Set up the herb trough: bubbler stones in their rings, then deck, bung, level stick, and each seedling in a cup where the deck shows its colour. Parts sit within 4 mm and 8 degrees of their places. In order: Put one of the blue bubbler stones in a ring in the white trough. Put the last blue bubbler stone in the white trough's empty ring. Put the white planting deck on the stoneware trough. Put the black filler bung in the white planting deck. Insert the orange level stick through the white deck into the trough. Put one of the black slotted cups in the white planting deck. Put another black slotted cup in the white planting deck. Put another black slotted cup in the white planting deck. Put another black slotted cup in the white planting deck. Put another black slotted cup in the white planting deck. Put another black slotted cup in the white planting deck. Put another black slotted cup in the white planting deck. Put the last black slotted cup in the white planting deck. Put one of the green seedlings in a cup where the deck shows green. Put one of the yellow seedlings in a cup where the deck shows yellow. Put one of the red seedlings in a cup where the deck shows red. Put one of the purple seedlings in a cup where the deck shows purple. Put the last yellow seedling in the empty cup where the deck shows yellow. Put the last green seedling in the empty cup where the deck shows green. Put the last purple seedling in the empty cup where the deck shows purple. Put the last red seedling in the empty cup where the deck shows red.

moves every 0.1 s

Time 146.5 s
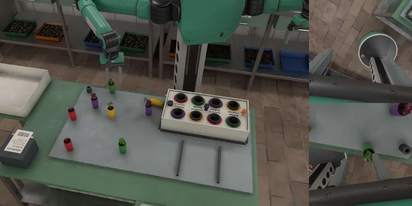C546 R448742527500600500401500483048e409683610 L664693535500600500402500483110e727673594

R480506511500500500497
R490508506
R497507502e500503502
R500503501
hold
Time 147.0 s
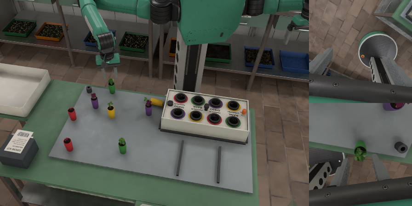C546 R444746529500600500401500483045e410683616 L664693535500600500402500483110e727673594

hold
hold
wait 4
R501499500
hold
hold
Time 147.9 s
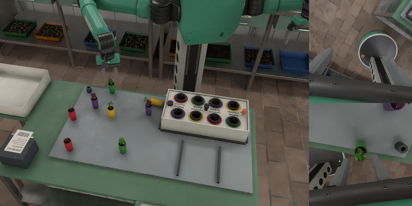C546 R444745529500600500401500483045e410683615 L664693535500600500402500483110e727673594

hold
R500501501
R500504501
R501510501
R501516501
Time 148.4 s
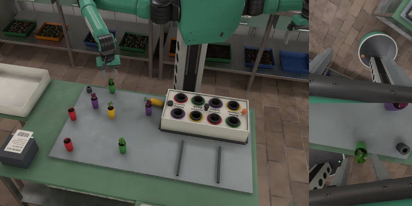C546 R444749529500600500401500483045e410682615 L664693535500600500402500483110e727673594

R500520501
R500521501
R500518501
R500513501
R500507501e500503496
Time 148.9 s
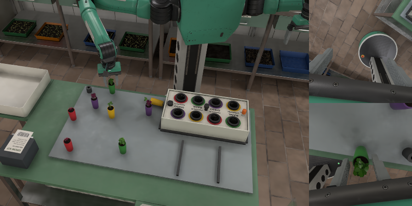C546 R444759529500600500402500483045e409681613 L664693535500600500402500483110e727673594

R500503501
hold
hold
R500499501500500500484
hold
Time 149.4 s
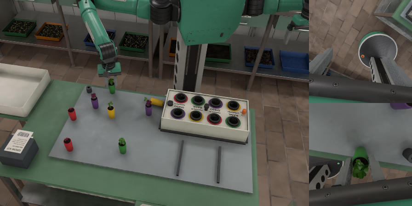C546 R444759529500600500402500483032e409682613 L664693535500600500402500483110e727673594

hold
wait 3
R504490499
R509481497
R519474492
R530471487
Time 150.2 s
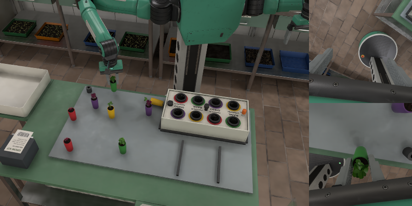C546 R448752527500600500401500483032e408682610 L664693535500600500402500483110e727673594

R537469483
R540469481
R541470481
R542472481
R544475480500500501500
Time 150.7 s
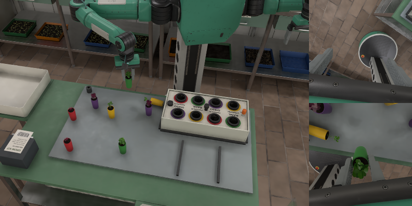C546 R471736516500600499401500483032e407684584 L664693535500600500402500483110e727673594

R545478479
R546481479e516499435
R548483478e520494435 Le500499500
R549488478
R550491478
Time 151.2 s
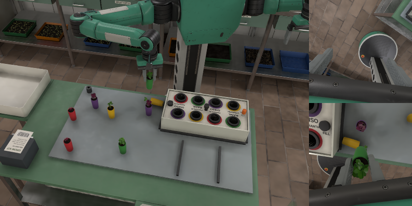C546 R497727503499600500401499483032e417683548 L664693535500600500402500483110e727673594

R550495479
R550498479
R550500479
R550500479e541497455
R550500480e543496459
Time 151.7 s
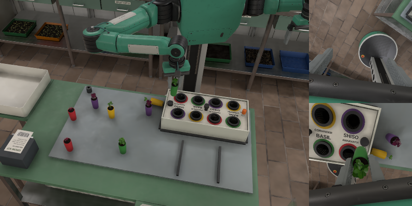C546 R523726492500600500401500483032e438681519 L664693535500600500402500483110e727673594

R550500480e547495462
R550501480
R550501479
R550501479
R550501480
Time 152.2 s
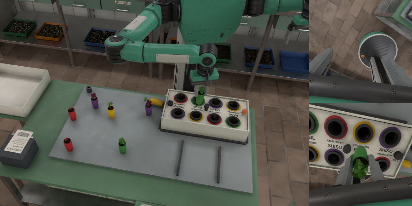C546 R554727479500600500401500483032e464680501 L665693535500600500402500483110e727673594

R550501480
R549501480
R548503480
R545506481
R537509484
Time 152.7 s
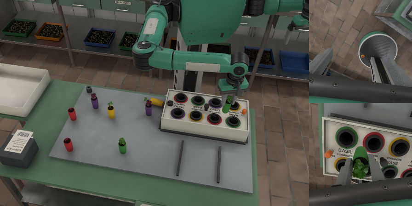C546 R582729468499600500401500483032e492681492 L665693535500600500402500483110e727673594

R526512488
R513513494
R503512498
R499507499
hold
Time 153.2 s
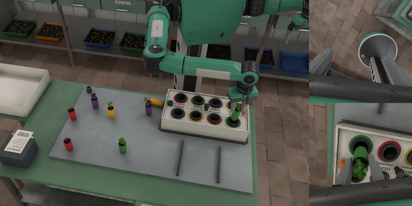C546 R590736464500600500401500483032e501684491 L665693535500600500402500483110e727673594

hold
hold
hold
hold
R497498501
hold
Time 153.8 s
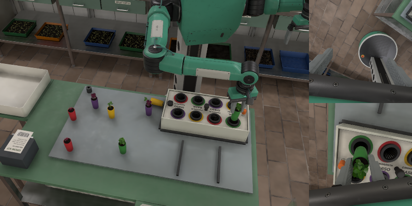C546 R590735464500600500401500483032e500684491 L665693535500600500402500483110e727673594

hold
hold
R499503501
R499507500
R499513500
R499517501
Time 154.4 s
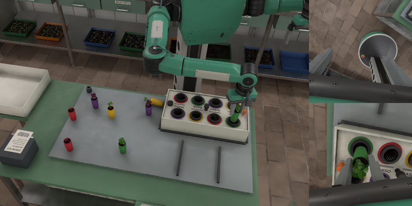C546 R590739464500600500401500483032e500685491 L665693535500600500402500483110e727673594

R499520501
R498520500
R498518501
R499513501
R499508501
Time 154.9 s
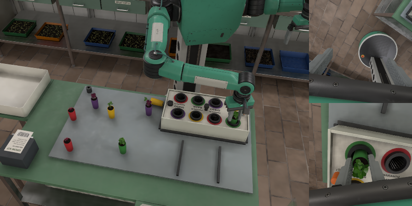C546 R589749464500600500401500483032e500691491 L665693535500600500402500483110e727673594

R499504501
hold
hold
R499500501500500500510
hold
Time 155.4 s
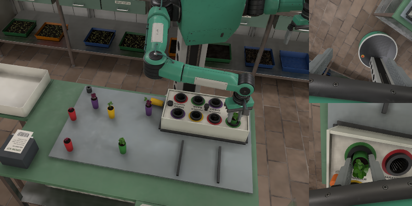C546 R589750464500600500401500483042e500691492 L665693535500600500402500483110e727673594

hold
hold
R499493501
R499484501
R498473501
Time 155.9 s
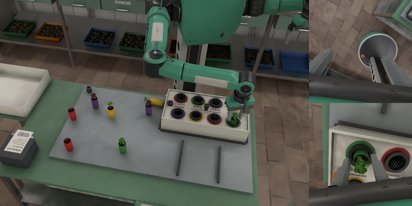C546 R590746464500600500401500483042e500690491 L665693535500600500402500483110e727673594

R497463502
R493457502
R487456503
R479461504e483477503
R471467506e476483504
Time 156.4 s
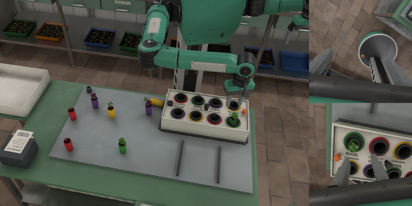C546 R583724465500600499401500483042e495678492 L665693535500600500402500483110e727673594

R462477507e468490506
R455488508e462497508
R450497508
R448504509
R449508509501500500504
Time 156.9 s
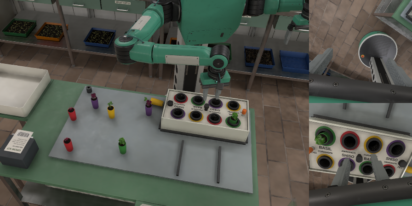C546 R557721469500600499401500483042e472677498 L665693535500600500402500483110e728673594

R449509509
R449509509
R449509510
R448509510
R449508509
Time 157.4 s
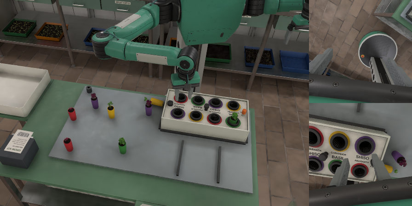C546 R529727474500600500401500483046e447682511 L664693535500600500402500483110e728673594

R450508508e462503532
R449509509e464503534
R449509509e467505535
R449509509e470504536
R449509509500500500500
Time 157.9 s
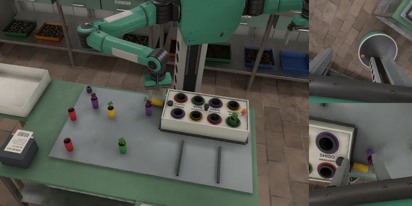C546 R500732478500600500401500483046e427684531 L664693535500600500402500483110e728673594

R450508509
R449509509
R449509509
R450508509
R450509509500500500500
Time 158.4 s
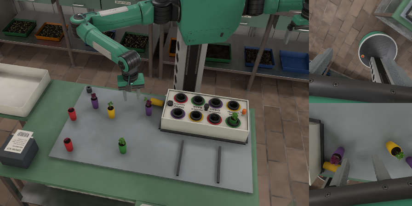C546 R472737483500600500401500483046e414686553 L664693535500600500402500483110e727673594

R451509509
R453510508
R459510507
R467510506
R478510505
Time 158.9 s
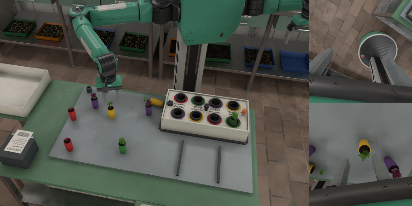C546 R449743486500600500401500483046e409685570 L664693535500600500402500483110e727673594

R490510503
R496508502
R499503501
hold
hold
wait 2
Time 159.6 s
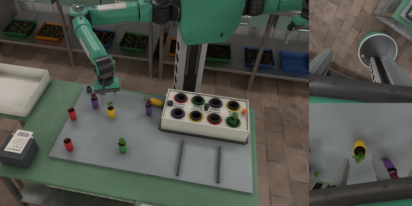C546 R447746487499600500401500483046e409685571 L664693535500600500402500483110e727673594

R502499501
R503499501
hold
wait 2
R500500501
R500503500
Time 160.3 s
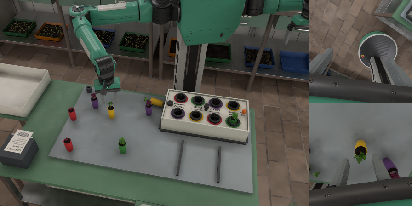C546 R448746487499600500401500483046e409685571 L664693535500600500402500483110e727673594

R500510500
R500516501
R500519501
R500519501
R500517501
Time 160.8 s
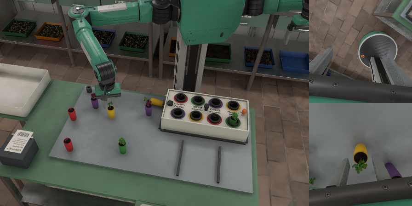C546 R448755486499600500401500483046e409686570 L664693535500600500402500483110e727673594

R500513501
R501507501
R501503501
hold
hold
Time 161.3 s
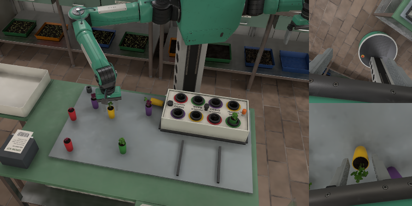C546 R448760486499600500401499483046e409686569 L664693535500600500402500483110e727673594

R500499501500500500484
hold
hold
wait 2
R501499501499500500497
hold
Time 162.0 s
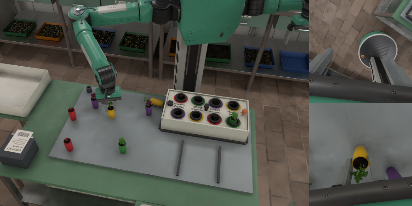C546 R448760486499600500401499483032e409686569 L664693535500600500402500483110e727673594

hold
hold
R501489501
R502478501
R508468502
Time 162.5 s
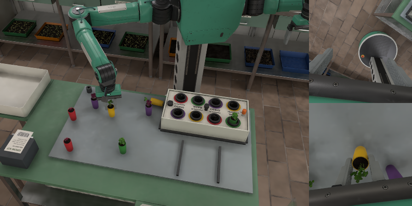C546 R448755486500600499401499483032e409686570 L664693535500600500402500483110e727673594

R516462502
R528461502
R537464502501500500500
R544469501
R547476502e509497470 Le500500500
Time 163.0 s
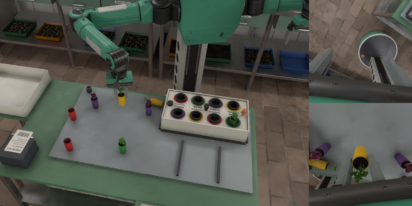C546 R465736487500600500401500483032e411686563 L664693535500600500402500483110e727673594

R549480502
R549482502
R551486502
R552489502500500500500
R552491502e522495460
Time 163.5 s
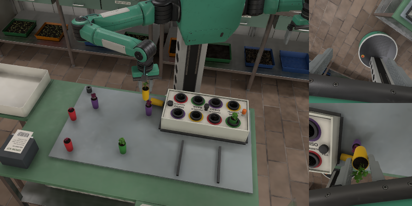C546 R493727487500600500401500483032e419684543 L664693535500600500402500483110e727672594

R552493502e525493460
R553496502
R553498502
R553499502
R552500502500500500500
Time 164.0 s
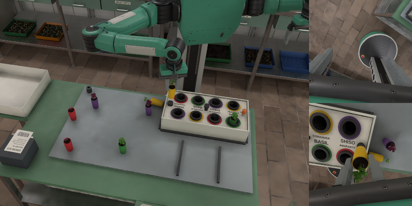C546 R523726488500600500401500483032e436682520 L664693535500600500402500483110e727672594

R552501502e542495464
R553501501
R552500501
R552501502
R552501502
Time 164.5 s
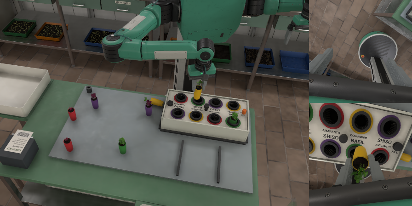C546 R552727488499600500401500483032e461680502 L665693535500600500402500483110e727673594

R552501502
R551501502
R551502502
R550504502
R546506501
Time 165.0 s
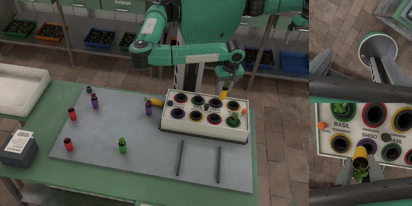C546 R582728489500600501401500483032e489680493 L665693535500600500402500483110e727673594

R536509501
R526512501
R513513501
R503511501
R499506501
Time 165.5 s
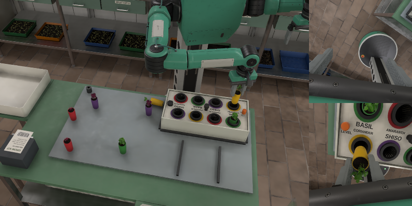C546 R595735489500600500401500483032e502683491 L665693535500600500402500483110e727673594

hold
hold
hold
hold
R498499500
R497499500
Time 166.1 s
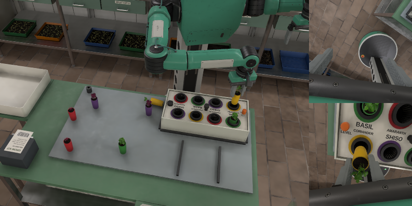C546 R595735489500600500401500483032e502684491 L665693535500600500402500483110e727673594

hold
hold
hold
R499502501
R499506501
R499512500
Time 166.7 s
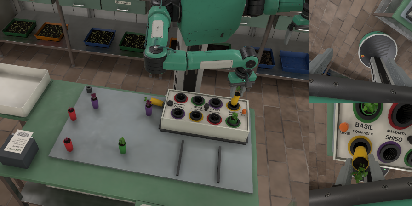C546 R594737489500600500401500483032e501685491 L665693535500600500402500483110e727673594

R499517500
R499520501
R499521501e503507500
R499518501e503505500
R499513501e501506500
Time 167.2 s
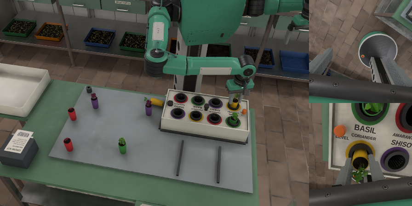C546 R594748489500600500401500483032e501689491 L665693535500600500402500483110e727673594

R499508501e501507500 Le500497500
R498503501
hold
R499500501
hold
hold
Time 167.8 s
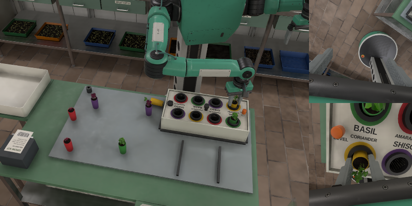C546 R594750489500600500401500483032e501690491 L665693535500600500402500483110e727672595

R499500501500500500510
hold
hold
hold
R499497501
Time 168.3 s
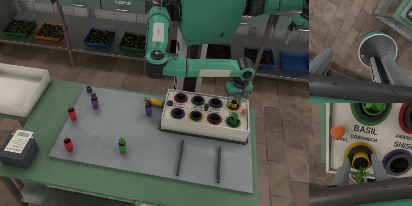C546 R594750489500600500401500483042e501691491 L665693535500600500402500483110e727672595

R499489501
R499478501
R497465501
R494455501
R488453501
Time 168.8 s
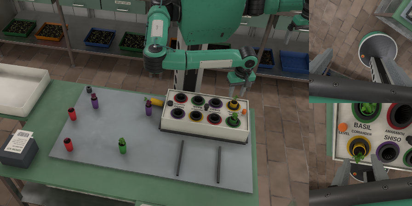C546 R593733489500600500401500483042e500683491 L665693535500600500402500483110e727672595

R480455501
R469464500
R460474499
R451486500
R446495500
